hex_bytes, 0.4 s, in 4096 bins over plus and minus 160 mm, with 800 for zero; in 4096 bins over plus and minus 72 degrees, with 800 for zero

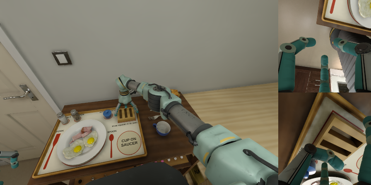R -94 605 531, 0 100 0, 19 0 -98, 118, tips 0 26 96, 76 44 144, -76 44 144. L -478 463 105, 0 100 1, 60 0 80, 44, tips 0 30 147, 26 -15 147, -26 -15 147. Base. Head -15 40. Camera 651, 0 65 76, 100 0 0

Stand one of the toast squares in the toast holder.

97A8236F078D8295712AA800805802800800800800800800800800800800800800B12800800800800800800800800800800800800800800
